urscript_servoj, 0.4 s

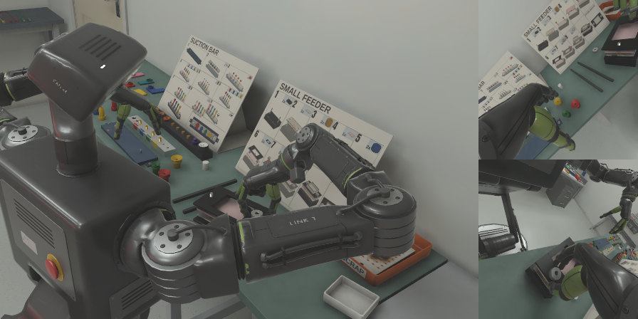R joints 102 41 -101 101 132 -68 -67, 397 -87 911, 0 1 -100, -45 89 1, 33, tips 15 23 124, 24 71 126, 6 71 125, -10 40 66, -22 39 60. L joints 99 91 -80 126 94 -69 11, 380 329 966, 0 0 -100, -90 43 0, 96, tips 15 9 124, 21 -103 125, 4 -102 125, -12 -103 122, -28 -102 104. Torso joints 319. Base. Camera -315 -624 1563, 66 56 -50, 67 -74 5
servoj([1.7789, 0.7186, -1.7575, 1.7571, 2.3097, -1.1841, -1.1649]) # right
rq_move(166) # right
set_thumb([0.015, 0.023, 0.124]) # right
set_index([0.024, 0.071, 0.126]) # right
set_middle([0.006, 0.071, 0.125]) # right
set_ring([-0.010, 0.040, 0.066]) # right
set_little([-0.022, 0.039, 0.060]) # right
servoj([1.7194, 1.5909, -1.3922, 2.2001, 1.6380, -1.2033, 0.1977]) # left
rq_move(0) # left
set_thumb([0.015, 0.009, 0.124]) # left
set_index([0.021, -0.103, 0.125]) # left
set_middle([0.004, -0.102, 0.125]) # left
set_ring([-0.012, -0.103, 0.122]) # left
set_little([-0.028, -0.102, 0.104]) # left
set_torso([0.319])
set_base([0.000, 0.000, 0.0000])

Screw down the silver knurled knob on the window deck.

servoj([1.7134, 0.4310, -1.6890, 1.4746, 2.3175, -1.7373, -1.8917]) # right
rq_move(167) # right
set_little([-0.022, 0.040, 0.059]) # right
set_little([-0.028, -0.103, 0.104]) # left
set_base([0.000, 0.000, 0.0002])
